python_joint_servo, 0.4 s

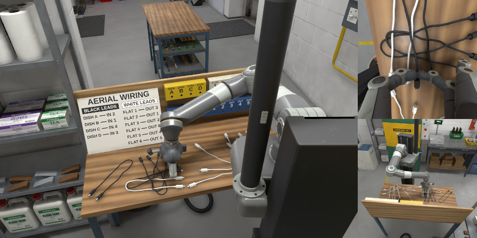R joints -3 95 73 117 -129 87 84, 274 417 31, -1 6 -100, 98 21 0, 0, tips 0 -12 159, 30 105 172, 0 9 161, -30 110 168. Torso joints 883. Base. Camera -558 301 944, 80 7 -59, 5 -100 -4
arm.servo_j([-0.045, 1.650, 1.266, 2.037, -2.249, 1.519, 1.475])
arm.gripper.move(0.000)
arm.move_thumb(0.000, -0.012, 0.159)
arm.move_index(0.030, 0.105, 0.172)
arm.move_middle(0.000, 0.009, 0.161)
arm.move_ring(-0.030, 0.110, 0.168)
torso.move(0.883)
base.move(0.000, 0.000, 0.000)

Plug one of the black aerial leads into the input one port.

arm.servo_j([-0.087, 1.603, 1.299, 2.013, -2.192, 1.599, 1.440])
arm.move_thumb(0.000, -0.004, 0.154)
arm.move_index(0.030, 0.108, 0.170)
arm.move_middle(0.000, -0.004, 0.153)
arm.move_ring(-0.030, 0.097, 0.175)
